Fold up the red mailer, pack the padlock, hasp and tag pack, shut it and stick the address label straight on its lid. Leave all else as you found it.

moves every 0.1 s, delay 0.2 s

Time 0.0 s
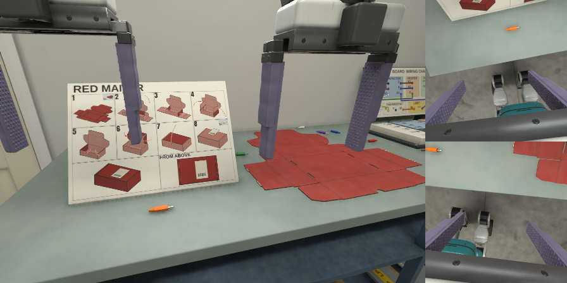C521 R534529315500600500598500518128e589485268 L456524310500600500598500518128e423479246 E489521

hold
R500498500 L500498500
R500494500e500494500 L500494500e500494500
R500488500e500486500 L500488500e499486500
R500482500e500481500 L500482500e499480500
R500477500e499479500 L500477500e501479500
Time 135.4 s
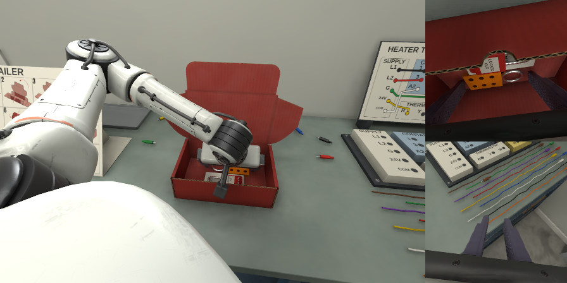C538 R608567271550578538561500421030e605515177 L513608358508581558401500514128e442531349 E552538

L503452482494493496460
L509455479492490495460
L516458478491488493460e517475498
L526465477489486492460e524474498
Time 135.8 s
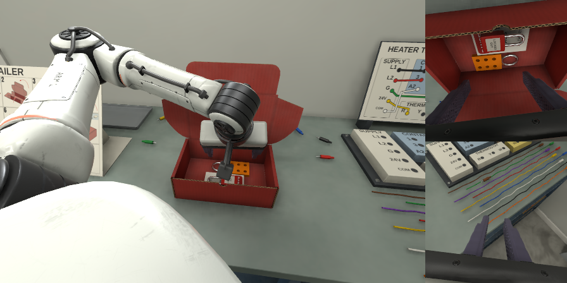C538 R608567271550578538561500421030e605515177 L513589352509583555400505509096e440526347 E552538

L535471477487485491478e530477498
L541475478487484490500e533481497
L544476478487483489500e533484496
L546477477486483488500e532486494
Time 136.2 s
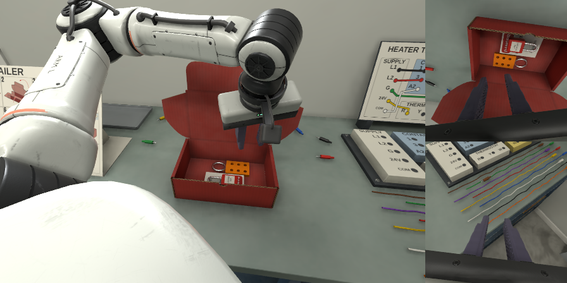C538 R608567271550578538561500421030e605515177 L524573342509590542402516486036e451515346 E552538

L546477477486483488500e530487493
L546476478487483489500e529488492
L542478480487484489500
L526487487492491493500
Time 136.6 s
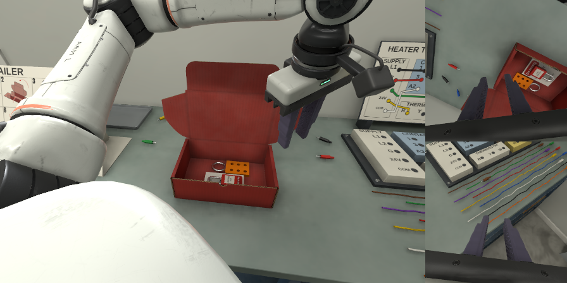C538 R608567271550578538561500421030e605515177 L544563331515595526413526457036e465508344 E552538

L508496496
L501500500500500499500
hold
hold
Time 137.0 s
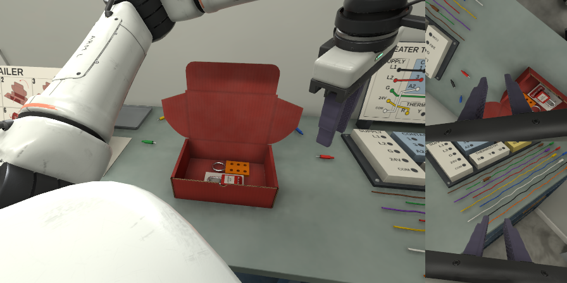C538 R608567271550578538561500421030e605515177 L556556325521596517424527441036e473506341 E552538

B500500506
B500500516
B500500528
R499500501 L499500501 B500500539
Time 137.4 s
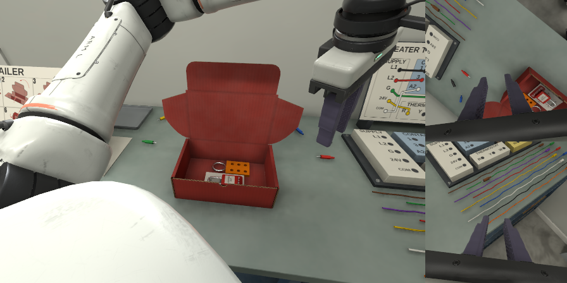C538 R608567271550578538561500421030e605515177 L556556326522596517424527441036e472506341 E552538

L499500501 B500500548
R499500501 L499500501 B500500556
B500500564
R500500501 L499500500 B500500570
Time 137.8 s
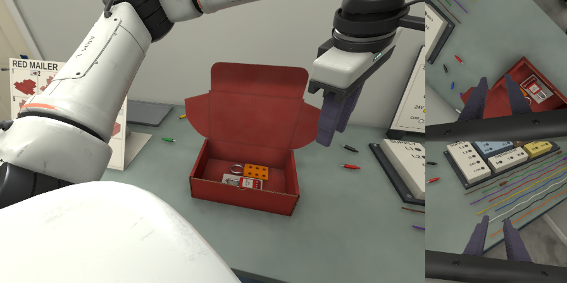C538 R608567271550578538561500421030e605515177 L555556326522596517424527441036e472506341 E552538

L499500500 B500500574
B500500576
B500500576
B500500575
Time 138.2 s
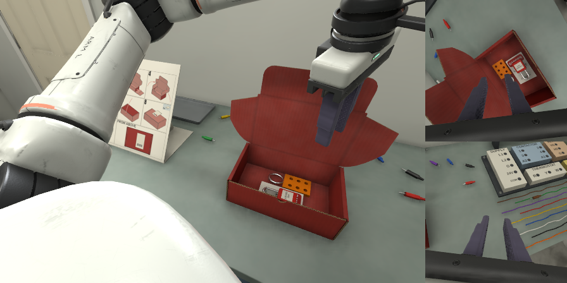C538 R608567272550578538561500421030e605515177 L555557326522596517424527441036e472506342 E552538

B500500572
B500500567
B500500560
B500500553
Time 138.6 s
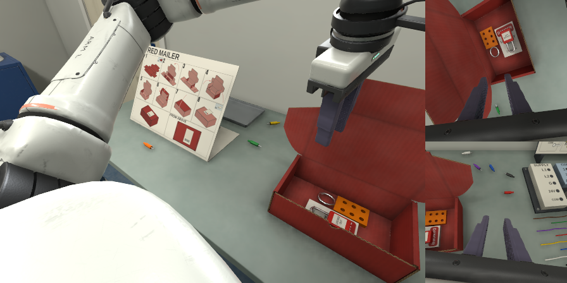C538 R608567272550578538561500421030e605515177 L555556326522596517424527441036e472506342 E552538

B500500544
B500500534
R500500499 L501500499 B500500523
B500500511
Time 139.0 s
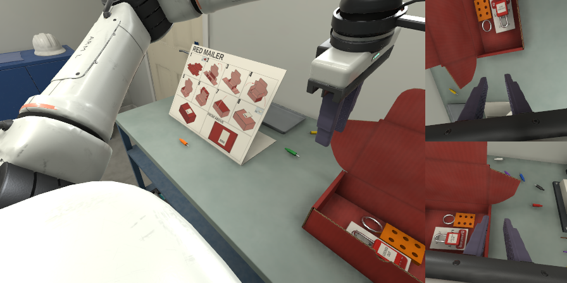C538 R608567272550578538561500421030e605515177 L555556326522596517424527441036e472506341 E552538

R501500498 L501500499
hold
hold
hold
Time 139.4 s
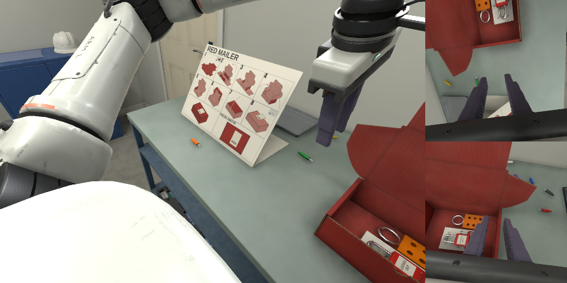C538 R608567271550578538561500421030e605515177 L555556326522596517424527441036e472506341 E552538

hold
E491500
E468499
E435498
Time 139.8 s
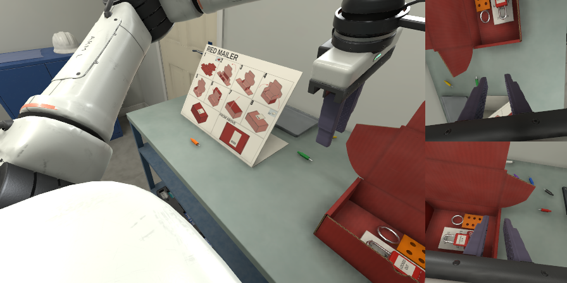C538 R608567271550578538561500421030e605515177 L555557326522596517424527441036e472506341 E552538

E403496
E380495
E370495
E375495
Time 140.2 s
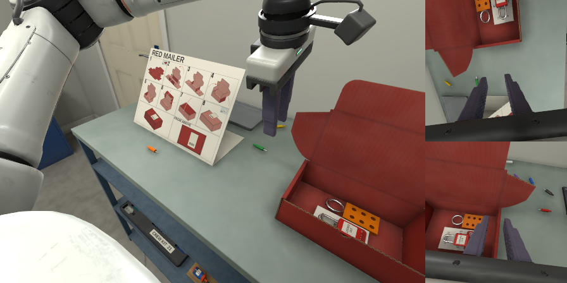C537 R591567301537578551581500442030e615515210 L525557338516596522444527422036e440506329 E535537

E395496
E428497
hold
hold
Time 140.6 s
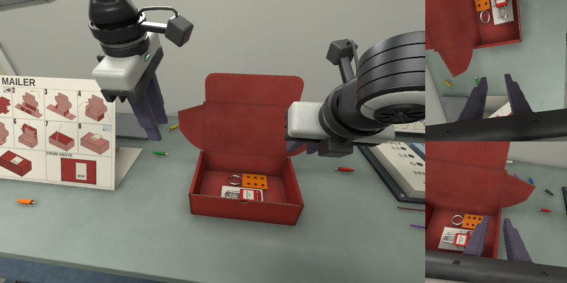C536 R547568335509578562599500486030e610516265 L471557338504596527486527405036e401507291 E508536

hold
hold
hold
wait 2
R496485504498488494516 L501498511499500500500
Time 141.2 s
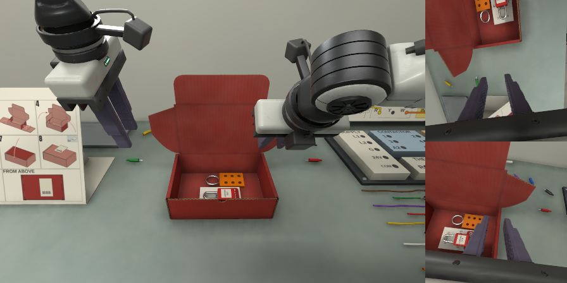C536 R532568341501578563600500499030e604516280 L457557333500596527499527404036e393507277 E500536

R491471507496476488500 L503497522498500500500
R489466508496472486500 L503497525498500500500
R490466508496472486500 L503496525498500500500
R490465508496471486500 L503496525498500500500
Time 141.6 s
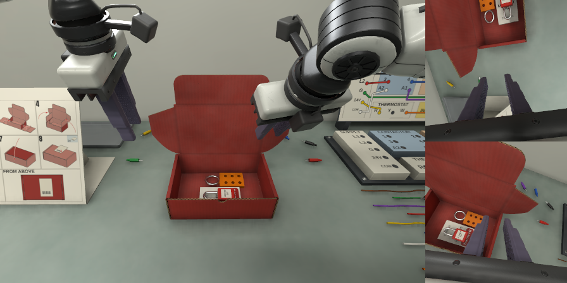C536 R529560343496580560597489522030e604514279 L458556339500597525499525403036e396507280 E500536

R490466508496471486500 L503496526499500500500
R491467508496472486500 L503496526499499500500
R490468508497472486500e476484505 L503497525498499500500e523498510
R488471512499471485500e473485506 L503498524498500500500e524498510
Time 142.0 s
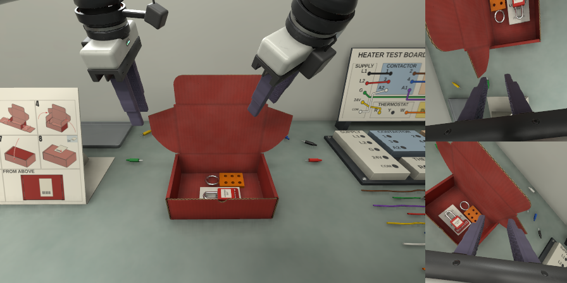C536 R525545346489586550574473562046e599508280 L459555350500598522499522402036e404507285 E500536

R486476517501470485500e470489509 L502500522499500500500
R483485524503470486500e469494510 L501508515497500500500
R481493528505471487500 L501516507496500500500
R484506524503478490500 L501518502495500500500
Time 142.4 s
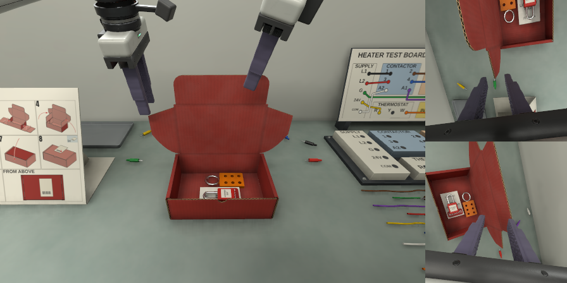C536 R519533352487589543533463587046e587502284 L460555360500598518500518402036e415508290 E500536

R489518515499486494500 L500519500494500500500
R496529507494493498500 L500519499494500500500
R499533502492498500500 L500518499495500501500
R500521501495500500500 L500511500
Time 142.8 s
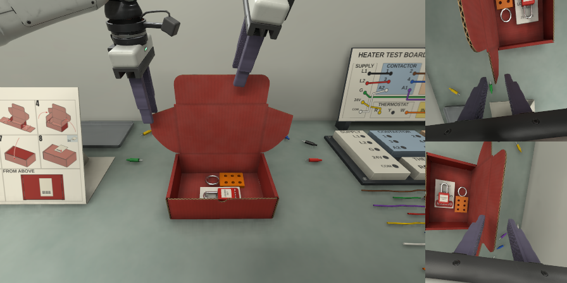C536 R513537361486591539501461592046e576504289 L461563361501600509500509400036e420512293 E500536

R500506500 L500503500499500500500
R500500499500500500500
hold
R501500500500500500460 L501501500500500500464
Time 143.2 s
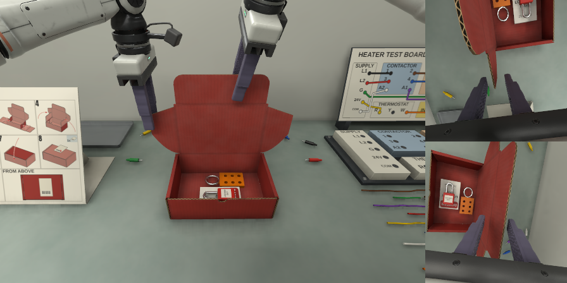C536 R513545361486594532500467594046e574508291 L460566361500600505500505400036e422514295 E500536

R500500497499500500460 L500500499
R500500493499500500460 L500500498
R500500492499500500464 L500500497
R500501492498500500500 L500500497
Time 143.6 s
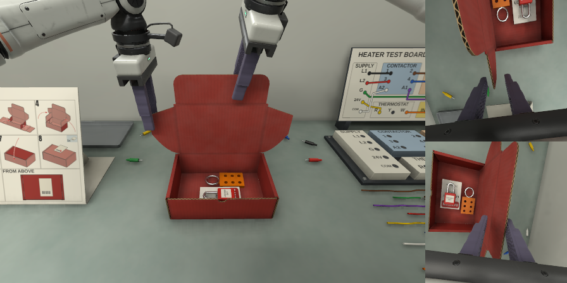C536 R513545360486594532500468595026e574508291 L460566360500600505500505400036e422515295 E500536

R500501493 L500500498
R500500493 L500500497
R500501493507501500500e517496494
R500502495514500500500
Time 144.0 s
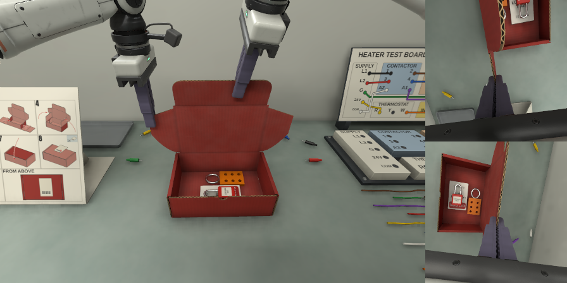C536 R514545357486595529500470595002e576508291 L461566359500600506500506400002e420514294 E500536

R500503495518500500500
R501503496518500500500
R501503496517500500500
R501503496517500500500
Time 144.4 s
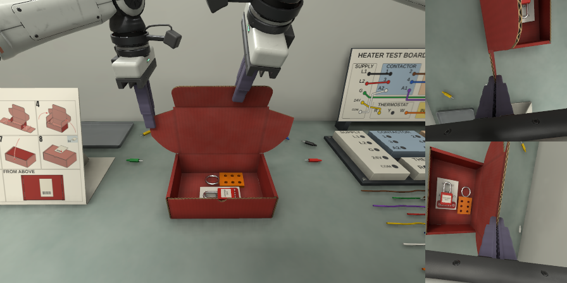C536 R513546354486586549501450587002e585508288 L460567359500600506500506400002e419514294 E500536

R500504496517500500500
R500504497517500500500
R500504497517500500500e509502495
R501504498516500500500e508502496
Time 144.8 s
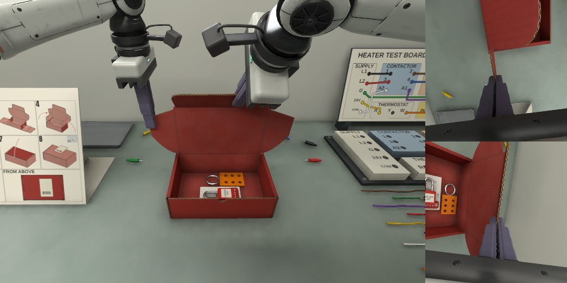C536 R513547352486569571501429570002e594509284 L461567359500600506500506400002e419514294 E500536

R501504498516500499500
R501505498517500499500
R500505498517500500500
R500505499517500500500
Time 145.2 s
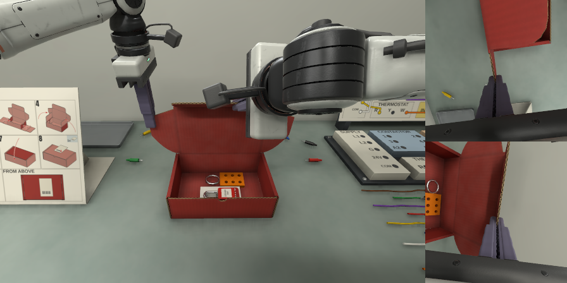C536 R513549351486548586500413549002e597511283 L461567359500600506500506400002e420514294 E500536

R500505499517500500500
R501505499516501500500
R500505500516501500500e490513510
R500505500517501500500
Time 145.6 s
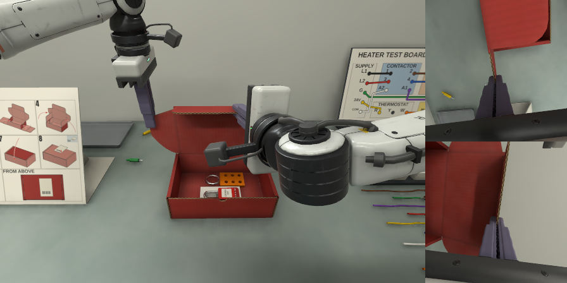C536 R513551350486523596500403523002e596517286 L461567359500600506500506400002e420514294 E500536

R500505500517501500500
R500504500515501500500
R500502500509501500500
hold
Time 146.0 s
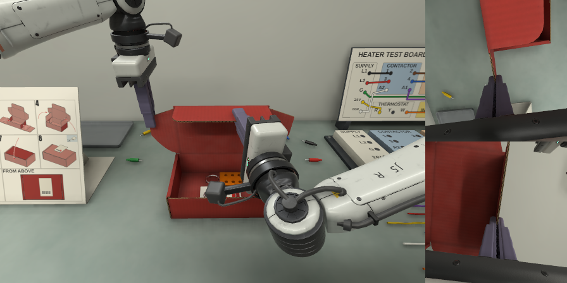C536 R513553350486496599500400496002e592525291 L461566359500600506500506400002e420514294 E500536

hold
hold
hold
R501499500
